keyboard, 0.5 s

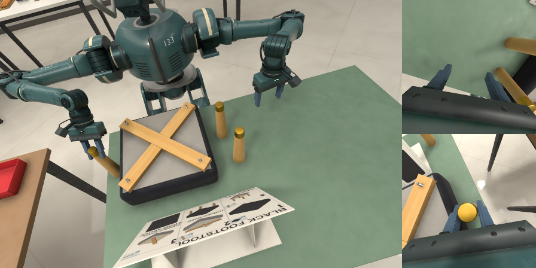R -469 587 352, 1 86 -51, -100 1 -1, 34. L 166 560 522, 0 100 0, -93 0 -37, 75. Base. Camera 752, -12 81 57, 99 14 0

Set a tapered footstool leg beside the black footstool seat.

R> f1 z31
